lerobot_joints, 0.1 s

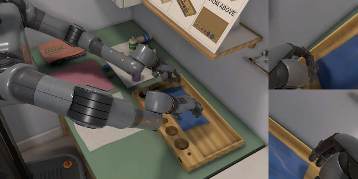R joints 88 68 -124 97 -8 -21 125, 663 -212 95, 26 6 -96, 94 20 26, 44, tips 17 16 124, 26 77 125, 6 77 124, -15 77 121. L joints 47 17 -55 77 12 -77 73, 666 15 56, 2 1 -100, -98 -21 -2, 0, tips 35 -77 94, 30 -110 121, 6 -40 64, -13 -37 59. Torso joints 643. Camera 261 -930 991, 19 70 -69, 96 -27 -1
{"right_j1.pos": 87.8, "right_j2.pos": 67.7, "right_j3.pos": -124.3, "right_j4.pos": 97.0, "right_j5.pos": -7.5, "right_j6.pos": -21.5, "right_j7.pos": 125.4, "right_grip.pos": 46, "right_thumb_x.pos": 16.7, "right_thumb_y.pos": 16.5, "right_thumb_z.pos": 123.6, "right_index_x.pos": 26.3, "right_index_y.pos": 77.4, "right_index_z.pos": 124.6, "right_middle_x.pos": 5.6, "right_middle_y.pos": 77.0, "right_middle_z.pos": 124.5, "right_ring_x.pos": -15.3, "right_ring_y.pos": 77.3, "right_ring_z.pos": 121.3, "left_j1.pos": 47.3, "left_j2.pos": 17.4, "left_j3.pos": -55.0, "left_j4.pos": 76.6, "left_j5.pos": 11.9, "left_j6.pos": -77.3, "left_j7.pos": 72.6, "left_grip.pos": 0, "left_thumb_x.pos": 35.3, "left_thumb_y.pos": -77.4, "left_thumb_z.pos": 94.2, "left_index_x.pos": 29.6, "left_index_y.pos": -110.4, "left_index_z.pos": 120.6, "left_middle_x.pos": 5.6, "left_middle_y.pos": -40.2, "left_middle_z.pos": 64.4, "left_ring_x.pos": -13.0, "left_ring_y.pos": -37.5, "left_ring_z.pos": 59.5, "t1.pos": 642.9}

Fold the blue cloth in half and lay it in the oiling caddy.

{"right_j1.pos": 88.0, "right_j2.pos": 67.8, "right_j3.pos": -124.4, "right_j4.pos": 97.1, "right_j5.pos": -7.5, "right_j6.pos": -21.4, "right_j7.pos": 125.4, "right_grip.pos": 46, "right_thumb_x.pos": 16.6, "right_thumb_y.pos": 16.6, "right_thumb_z.pos": 123.6, "right_index_x.pos": 26.6, "right_index_y.pos": 78.0, "right_index_z.pos": 125.0, "right_middle_x.pos": 5.6, "right_middle_y.pos": 77.8, "right_middle_z.pos": 124.8, "right_ring_x.pos": -15.8, "right_ring_y.pos": 77.5, "right_ring_z.pos": 121.5, "left_j1.pos": 51.8, "left_j2.pos": 15.2, "left_j3.pos": -55.5, "left_j4.pos": 69.1, "left_j5.pos": 14.9, "left_j6.pos": -74.5, "left_j7.pos": 71.4, "left_grip.pos": 0, "left_thumb_x.pos": 35.6, "left_thumb_y.pos": -77.7, "left_thumb_z.pos": 94.0, "left_index_x.pos": 29.5, "left_index_y.pos": -110.3, "left_index_z.pos": 120.7, "left_middle_x.pos": 5.6, "left_middle_y.pos": -40.1, "left_middle_z.pos": 64.4, "left_ring_x.pos": -12.6, "left_ring_y.pos": -37.6, "left_ring_z.pos": 60.0, "t1.pos": 642.1}
